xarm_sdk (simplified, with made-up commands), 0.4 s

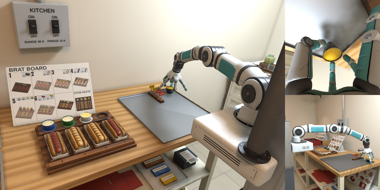R 818 -243 43, 23 0 -97, 94 -27 22, 68, tips 0 -42 147, 113 -37 129, 25 34 147, -25 34 147, -112 -37 129. Base. Camera -286 757 688, 74 -51 -44, -53 -84 9
arm.set_servo_cartesian([818.3, -242.7, 43.3, 167.4, -3.7, 74.6])
arm.set_gripper_position(366)
arm.move_thumb(0.0, -42.2, 146.8)
arm.move_index(113.2, -36.7, 128.8)
arm.move_middle(24.6, 34.1, 146.9)
arm.move_ring(-24.6, 33.8, 146.6)
arm.move_little(-112.5, -36.7, 129.2)
base.move(0.0, 0.0, 0.0)

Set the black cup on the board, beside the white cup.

arm.set_servo_cartesian([818.4, -243.0, 37.9, 167.3, -3.7, 74.6])
arm.set_gripper_position(363)
arm.move_thumb(0.0, -42.1, 147.0)
arm.move_index(113.0, -36.8, 129.1)
arm.move_middle(24.2, 33.2, 146.9)
arm.move_ring(-24.6, 33.1, 146.5)
arm.move_little(-112.2, -36.7, 129.5)
base.move(0.0, 0.1, 0.0)
